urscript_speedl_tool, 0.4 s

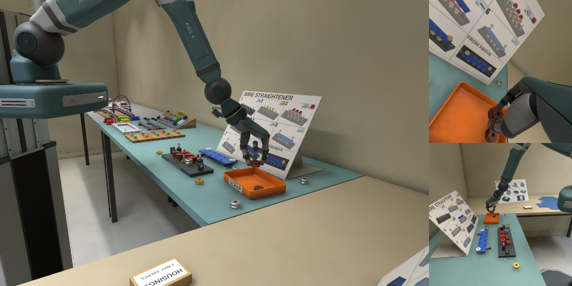R 122 249 782, 2 99 -11, 99 0 16, 12, tips 16 29 124, 15 67 125, 7 45 63. Base. Camera 331, 0 24 97, 100 0 0

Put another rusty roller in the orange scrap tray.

speedl(in_tool([-0.020, 0.029, 0.127, 0.01, 0.00, 0.03]), a=5)
rq_move(255)
set_thumb([0.000, 0.000, 0.000])
set_index([0.000, 0.000, 0.000])
set_middle([0.000, 0.000, 0.000])
set_base([0.000, 0.000, 0.000])
